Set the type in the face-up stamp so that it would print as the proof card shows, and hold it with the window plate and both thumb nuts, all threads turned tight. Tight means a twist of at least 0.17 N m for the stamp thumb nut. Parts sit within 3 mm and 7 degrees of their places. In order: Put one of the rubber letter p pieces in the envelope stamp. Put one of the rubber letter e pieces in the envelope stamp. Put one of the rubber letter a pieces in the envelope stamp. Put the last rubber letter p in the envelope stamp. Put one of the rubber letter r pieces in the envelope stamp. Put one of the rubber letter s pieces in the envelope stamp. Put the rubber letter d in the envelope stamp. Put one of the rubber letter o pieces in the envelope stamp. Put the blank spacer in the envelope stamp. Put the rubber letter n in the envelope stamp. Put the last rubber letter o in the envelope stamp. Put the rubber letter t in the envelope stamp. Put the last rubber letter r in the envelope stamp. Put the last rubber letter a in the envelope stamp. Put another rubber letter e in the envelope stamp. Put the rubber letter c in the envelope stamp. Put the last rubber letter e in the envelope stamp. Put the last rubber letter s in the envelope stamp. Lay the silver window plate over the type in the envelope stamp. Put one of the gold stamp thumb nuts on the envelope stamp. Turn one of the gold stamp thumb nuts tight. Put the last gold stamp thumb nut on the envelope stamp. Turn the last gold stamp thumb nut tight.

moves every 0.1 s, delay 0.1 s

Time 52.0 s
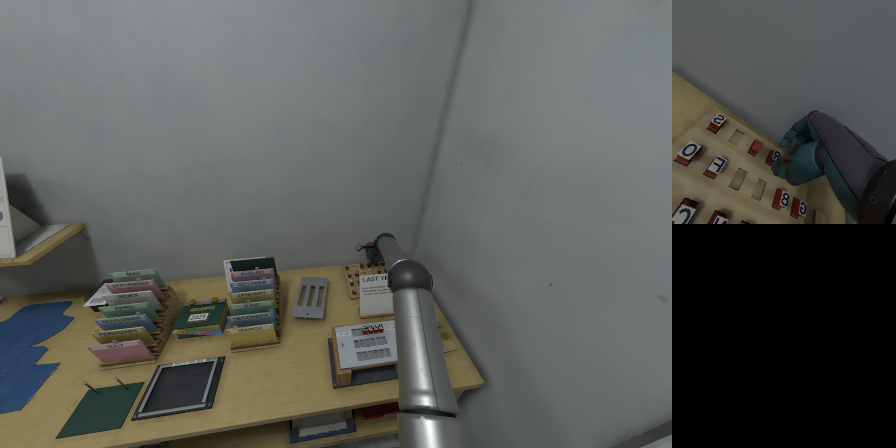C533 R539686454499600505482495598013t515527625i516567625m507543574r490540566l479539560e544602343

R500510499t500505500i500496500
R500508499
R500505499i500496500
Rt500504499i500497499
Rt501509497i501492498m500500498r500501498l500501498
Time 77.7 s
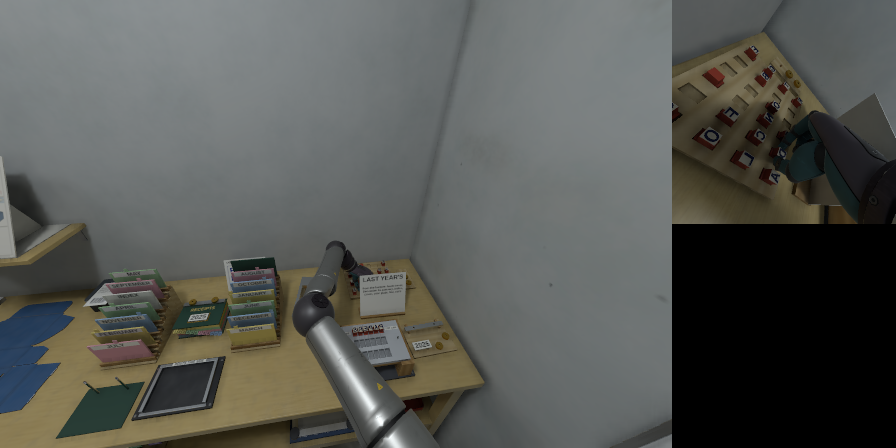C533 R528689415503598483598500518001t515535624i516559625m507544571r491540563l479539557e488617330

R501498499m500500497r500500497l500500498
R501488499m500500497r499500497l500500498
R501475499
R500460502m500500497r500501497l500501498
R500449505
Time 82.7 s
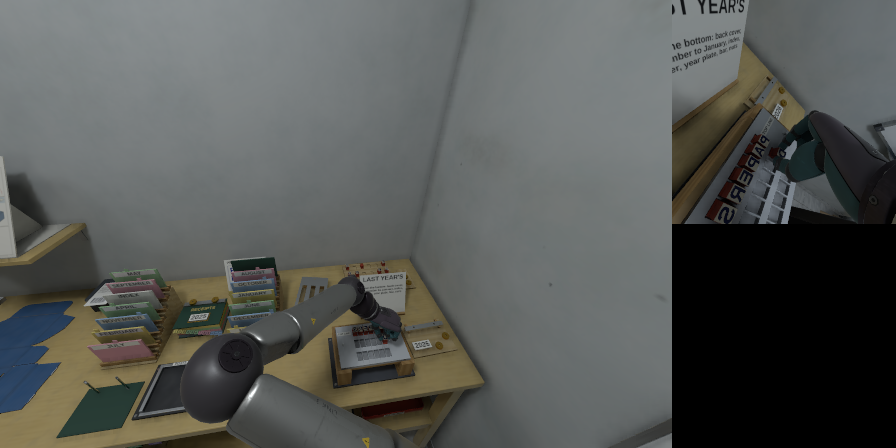C533 R539671351504599483599499517002t515535624i516559625m507545563r490543556l478541551e465584284

Rt501512496i501488496
Ri502488496
hold
hold
Rt501506498i501494498
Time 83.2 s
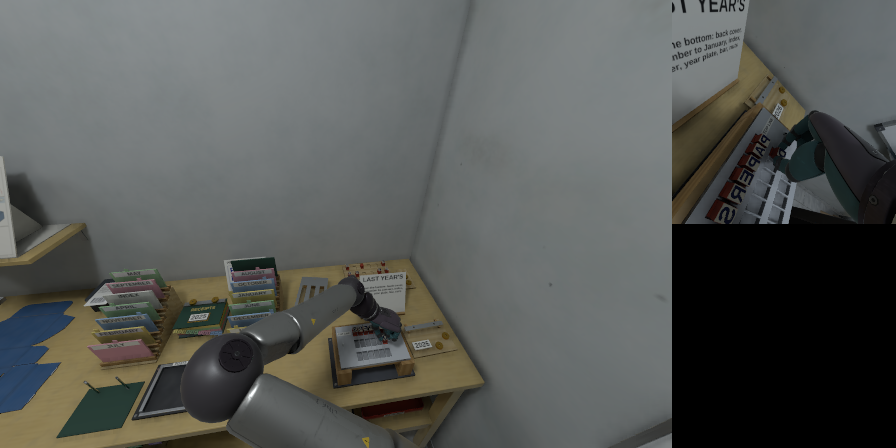C533 R539671351504599483599499517002t515535624i516559625m507545563r490543556l478541551e465585284

Rt500499500i499500500
Rt500498500i499502500
Rt500496500i499504500
R501500499
Rm500500501
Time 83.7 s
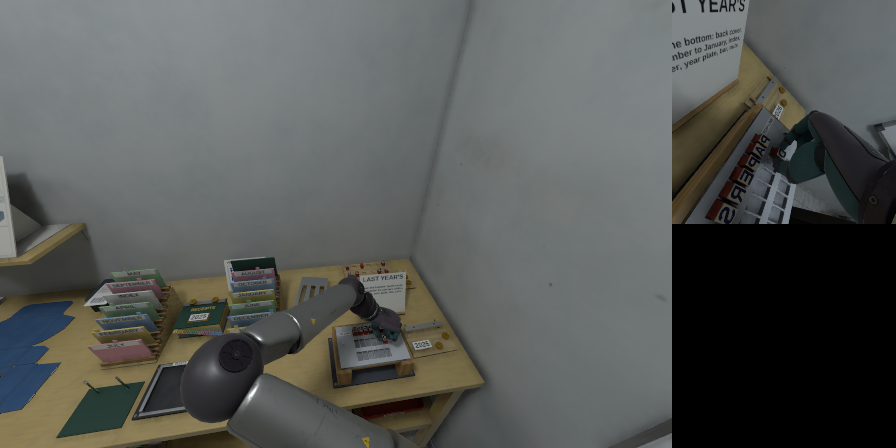C533 R539671351504599483599499517008t515531624i515563625m507545563r490543556l478541551e465584284

Ri500502500m500500502r500499502l501498503
Rt500499500m499499507r500498506l500498505
R501493500m499499505r500498504
R501480500m500497505r500499506
R499468505500496501500m500498504r500499505l501500502
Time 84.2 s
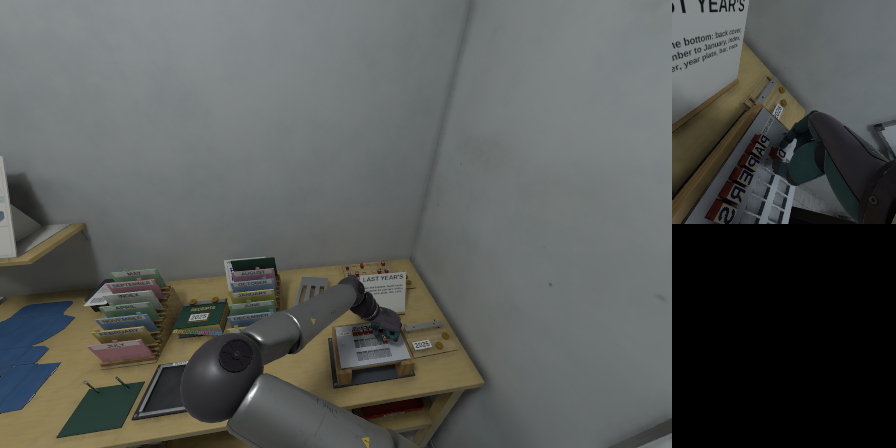C533 R539669351504599483599499517009t515530624i515565625m506543569r490541561l478539556e465584284

R497461513501489501500
R494462522501482502500l501500502
R492467531501478502500m500501501r500500501l500500502
R489473539502475502500t500497500i500502500m500501501
R489476546502475502500m500501501
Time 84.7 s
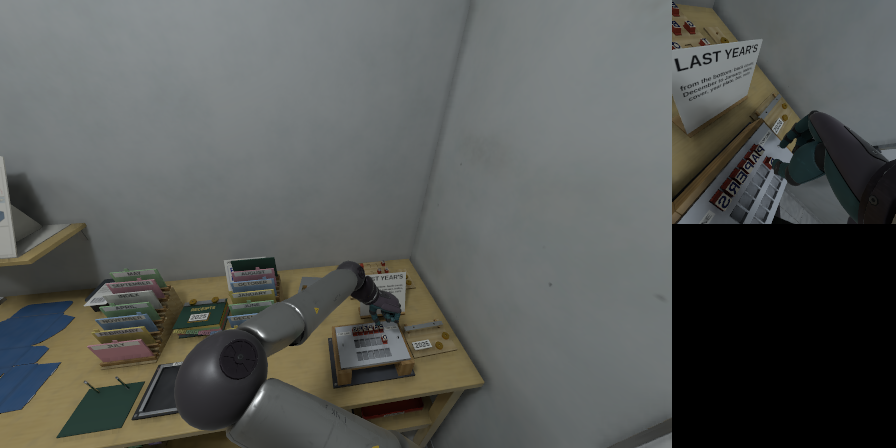C533 R536656359505599485593501537010t515529624i515565625m506542572r490540566l479539559e470574281

R487478552502474503500m500501501
R487478556502474503500m500501501
R486479560502474503500m500501501e524484523
R485479562503474503500m500501501e525487527
R485482563503475503500
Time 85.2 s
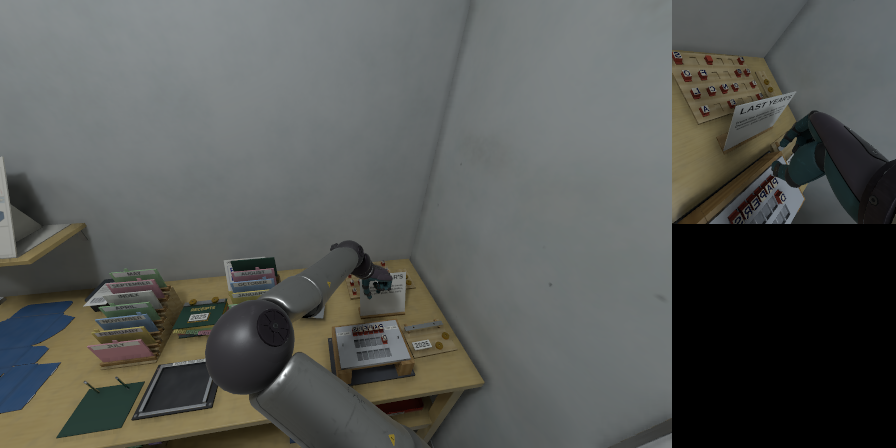C533 R530648381506599489574503567013t515527624i515567625m507543574r490540566l478539559e479567288

R485485563503475503500
R486491561503475503500
R487498559502474503500
R487505556502474503500
R488513553502474503500
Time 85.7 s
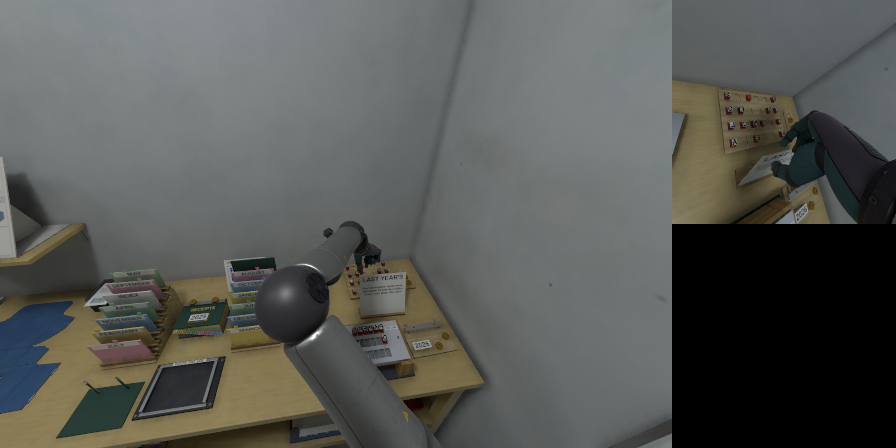C533 R524646405506600493548504588014t515527624i515567625m507544574r490540566l478539559e490565301

R488521550503474504500
R489529547503475504500
R490537544503475504500
R490543541503475503500
R491549539503474503500
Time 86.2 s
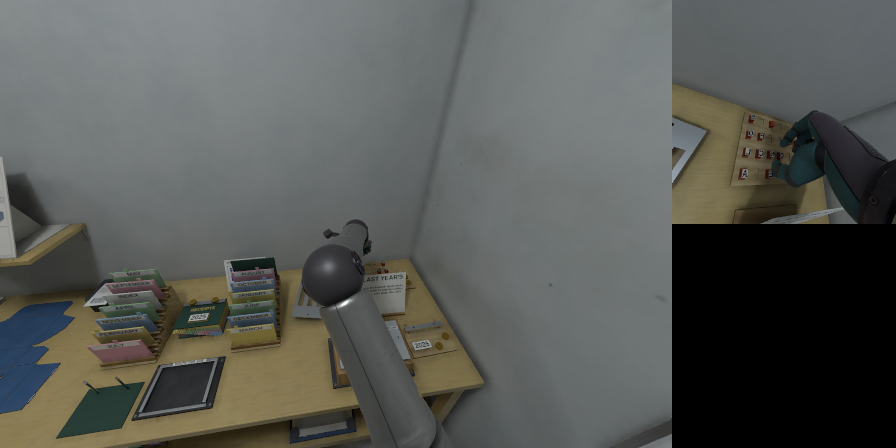C533 R519656423504600497516503599014t515527624i515567625m507544574r490540566l478539559e503568317

R491552538502474503500e544531544
R492554534502476503500e542536543
R493554528502481503500
R495551519502486503500
R497545511
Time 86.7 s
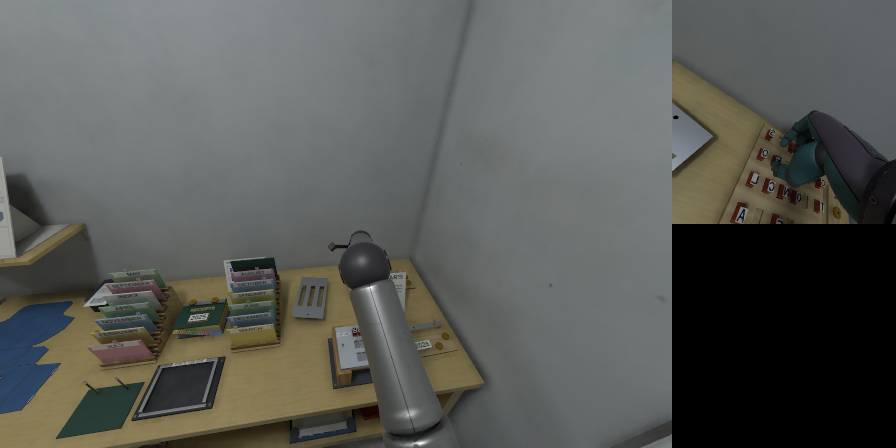C533 R515676436501600499486501599014t515527624i515567625m507544574r490540566l478539559e517581332

R499534505
R500520501500498501500
hold
hold
hold
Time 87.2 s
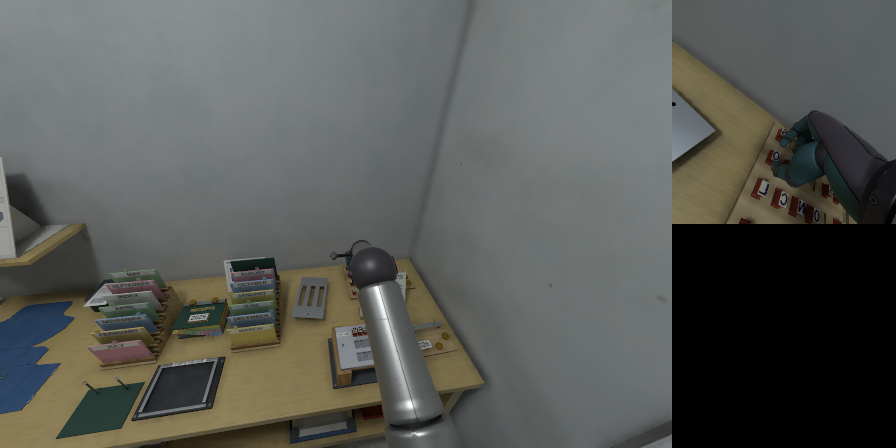C533 R514685437500600500482500598014t515527624i515567625m507544574r490540566l478539559e521586336

hold
R501500499
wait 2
R501504499
R501508499500501500500
R501511499
R501510499t500504500i500495500
